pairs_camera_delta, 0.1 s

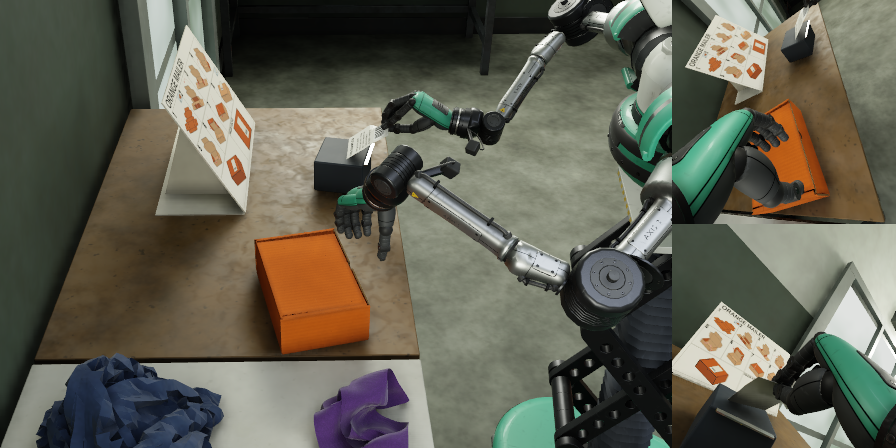R 112 -215 1865, -85 32 42, -49 -78 -39, 0, tips 14 39 123, 22 48 125, 4 52 125, -12 45 120, -27 49 110. L 62 29 1445, 0 83 56, 39 51 -77, 56, tips 15 -12 124, 21 -82 125, 4 -82 125, -13 -83 122, -27 -85 109. Base. Camera 1011, 1 -83 -56

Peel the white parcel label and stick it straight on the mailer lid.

R: position x=+11 y=-31 z=-23 rotation rx=+0.0 ry=-0.1 rz=+0.1 thumb thumb_x=+4 thumb_y=+19 thumb_z=-8 index index_x=-1 index_y=-9 index_z=-4 middle middle_x=+0 middle_y=-5 middle_z=-3 ring ring_x=+0 ring_y=+1 ring_z=+0 little little_x=+0 little_y=+0 little_z=+0 | L: position x=+0 y=+0 z=+0 grip=-1 thumb thumb_x=+0 thumb_y=+0 thumb_z=+0 index index_x=+0 index_y=+0 index_z=+0 middle middle_x=+0 middle_y=+1 middle_z=+0 ring ring_x=+0 ring_y=+0 ring_z=+0 little little_x=+0 little_y=+1 little_z=+0
